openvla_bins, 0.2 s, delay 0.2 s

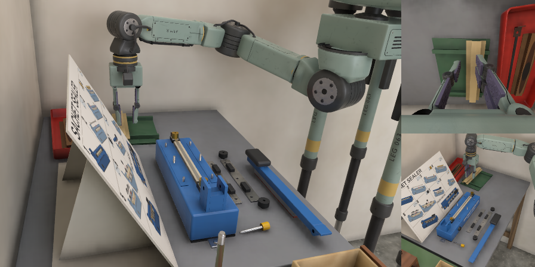R -205 -47 1013, -5 92 39, -97 5 -25, 31. Base. Camera 1201, 7 -91 -40

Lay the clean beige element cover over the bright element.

126 128 130 128 128 128 66 128 128 128
